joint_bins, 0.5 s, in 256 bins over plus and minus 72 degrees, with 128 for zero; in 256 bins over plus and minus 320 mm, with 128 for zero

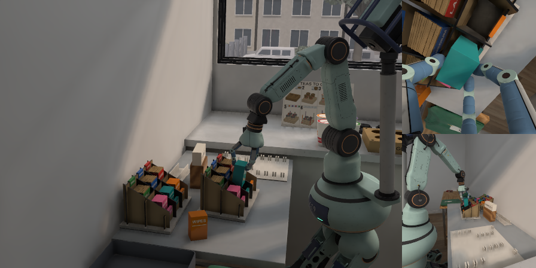R joints -1 -1 122 -8 43 -138, 381 -12 170, 13 -8 -99, -81 57 -16, 33, tips 0 -47 146, 12 7 146, -12 7 146. Torso joints 252. Base. Camera 994 1371 750, -28 -92 -29, -96 29 1

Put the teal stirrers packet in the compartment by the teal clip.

128 138 135 124 111 132 34 128 128 128 128 128 128 128 128 128 128 128 128 128
